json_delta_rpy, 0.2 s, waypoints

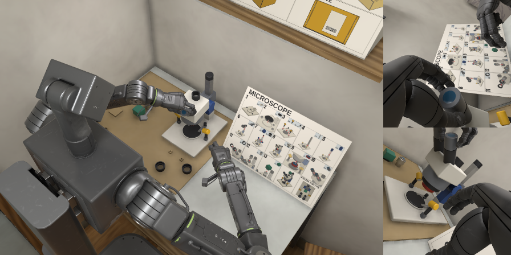R 442 -129 155, 27 32 -91, 58 70 42, 64, tips 12 1 105, 20 77 105, 6 78 106, -8 34 56, -18 33 50. L 485 43 250, 51 -14 -85, -39 84 -37, 34, tips 13 -16 105, 20 -62 105, 5 -62 105, -8 -36 48, -18 -35 43. Base. Camera -182 -554 1278, 47 40 -78, 64 -76 0

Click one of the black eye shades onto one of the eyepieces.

{"right": {"position": {"x": -0.3, "y": 0.1, "z": 0.2}, "rotation": {"roll": 0.0, "pitch": -0.1, "yaw": 0.0}, "thumb": {"thumb_x": 0.0, "thumb_y": 0.8, "thumb_z": 0.0}, "index": {"index_x": 0.0, "index_y": 0.5, "index_z": 0.0}, "middle": {"middle_x": 0.0, "middle_y": 0.1, "middle_z": 0.0}, "ring": {"ring_x": 0.0, "ring_y": 0.0, "ring_z": 0.1}, "little": {"little_x": 0.3, "little_y": 0.1, "little_z": -0.7}}, "left": {"position": {"x": -0.2, "y": -0.2, "z": 0.1}, "grip": 0.48, "thumb": {"thumb_x": 0.1, "thumb_y": 2.4, "thumb_z": 0.0}, "index": {"index_x": 0.0, "index_y": -2.6, "index_z": -0.1}, "middle": {"middle_x": 0.0, "middle_y": -2.2, "middle_z": 0.0}, "ring": {"ring_x": 0.0, "ring_y": 1.1, "ring_z": 4.7}, "little": {"little_x": 0.6, "little_y": 1.7, "little_z": 3.6}}}
